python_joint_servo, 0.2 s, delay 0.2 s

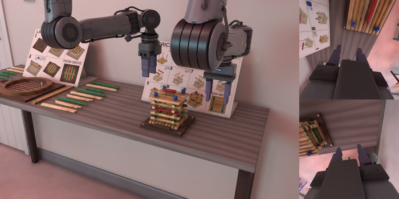R joints -28 -2 5 118 -48 -89 42, 246 -212 157, 0 0 -100, 0 -100 0, 50. L joints -11 -3 -16 108 -37 -100 -39, 326 89 187, 0 0 -100, -100 0 0, 50. Torso joints 650. Base. Camera -629 -400 501, 83 42 -38, 46 -89 1
right.servo_j([-0.495, -0.037, 0.089, 2.060, -0.833, -1.559, 0.736])
right.gripper.move(0.050)
left.servo_j([-0.200, -0.050, -0.271, 1.887, -0.645, -1.740, -0.672])
left.gripper.move(0.050)
torso.move(0.650)
base.move(0.000, 0.000, 0.000)

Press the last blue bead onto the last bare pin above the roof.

finish()
